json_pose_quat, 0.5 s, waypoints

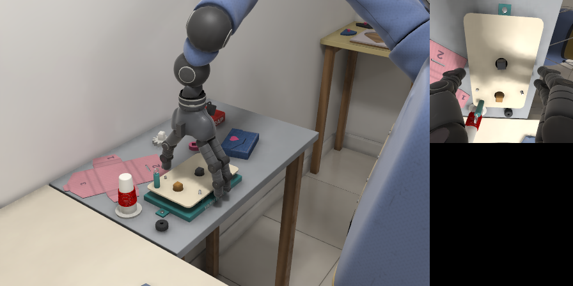R 549 94 50, 0 0 -100, -100 2 0, 148, tips 0 -86 176, 15 85 178, -15 84 178. Camera -22 822 653, 50 -71 -49, -82 -58 1
{"arm": {"position": [0.549, 0.094, 0.050], "rotation": [0.001, -0.699, 0.715, 0.000], "gripper": 0.148, "thumb": [0.000, -0.086, 0.176], "index": [0.015, 0.085, 0.178], "middle": [-0.015, 0.084, 0.178]}}

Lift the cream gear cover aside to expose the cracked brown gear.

{"arm": {"position": [0.549, 0.094, 0.044], "rotation": [0.001, -0.699, 0.715, 0.001], "gripper": 0.139, "thumb": [0.000, -0.081, 0.177], "index": [0.015, 0.080, 0.178], "middle": [-0.015, 0.080, 0.178]}}
